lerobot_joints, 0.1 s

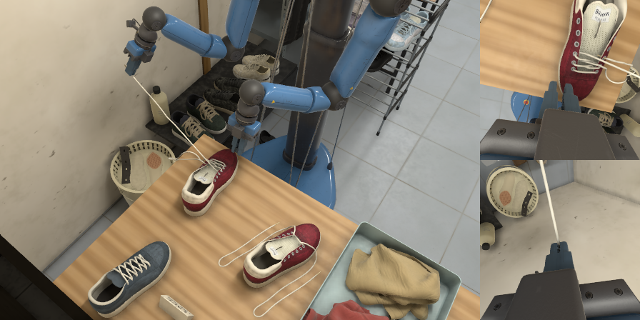R joints 37 6 126 -3 -102 -121, 430 -492 1037, 37 -34 -87, 91 -5 40, 3. L joints -37 9 109 -8 -104 36, 454 -23 949, 27 -3 -96, 3 -100 4, 12. Torso joints 739. Base. Camera 1162 424 2039, -50 -31 -81, -55 84 2
{"right_j1.pos": 36.7, "right_j2.pos": 5.9, "right_j3.pos": 126.0, "right_j4.pos": -3.3, "right_j5.pos": -102.0, "right_j6.pos": -121.3, "right_grip.pos": 3, "left_j1.pos": -36.6, "left_j2.pos": 8.8, "left_j3.pos": 108.6, "left_j4.pos": -8.3, "left_j5.pos": -103.9, "left_j6.pos": 36.0, "left_grip.pos": 13, "t1.pos": 739.2, "forward.pos": 0.0, "left.pos": 0.0, "turn_left.pos": 0.0}

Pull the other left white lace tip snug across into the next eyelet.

{"right_j1.pos": 38.7, "right_j2.pos": 1.8, "right_j3.pos": 128.9, "right_j4.pos": -3.2, "right_j5.pos": -103.9, "right_j6.pos": -118.0, "right_grip.pos": 0, "left_j1.pos": -38.7, "left_j2.pos": 11.2, "left_j3.pos": 104.0, "left_j4.pos": -10.5, "left_j5.pos": -101.1, "left_j6.pos": 16.7, "left_grip.pos": 13, "t1.pos": 739.2, "forward.pos": 0.1, "left.pos": 0.2, "turn_left.pos": 0.0}
